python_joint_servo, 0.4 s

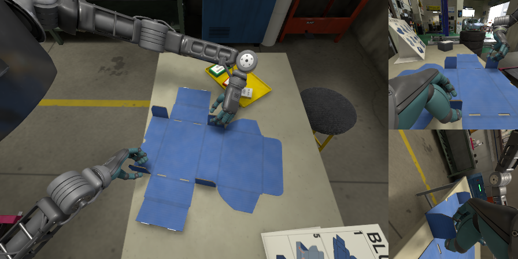R joints 17 47 -50 133 51 -52 -59, 362 -35 69, 55 19 -82, -33 95 0, 30, tips 15 24 124, 21 69 125, 4 69 125, -12 70 121. L joints 53 31 -42 52 97 -96 -50, 559 234 75, -51 -18 -84, -33 94 0, 31, tips 15 -24 125, 21 -69 126, 4 -70 125, -12 -70 122. Torso joints 320. Base. Camera 603 -172 667, -15 48 -87, 97 26 -2
right.servo_j([0.297, 0.823, -0.868, 2.325, 0.889, -0.914, -1.034])
right.gripper.move(0.030)
right.move_thumb(0.015, 0.024, 0.124)
right.move_index(0.021, 0.069, 0.125)
right.move_middle(0.004, 0.069, 0.125)
right.move_ring(-0.012, 0.070, 0.121)
left.servo_j([0.923, 0.533, -0.726, 0.901, 1.692, -1.674, -0.870])
left.gripper.move(0.031)
left.move_thumb(0.015, -0.024, 0.125)
left.move_index(0.021, -0.069, 0.126)
left.move_middle(0.004, -0.070, 0.125)
left.move_ring(-0.012, -0.070, 0.122)
torso.move(0.320)
base.move(0.000, 0.000, 0.000)

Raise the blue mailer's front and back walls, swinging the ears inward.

right.servo_j([0.237, 0.835, -0.885, 2.319, 0.797, -0.807, -1.075])
left.servo_j([0.961, 0.464, -0.740, 0.737, 1.694, -1.715, -0.916])
left.move_middle(0.004, -0.069, 0.125)
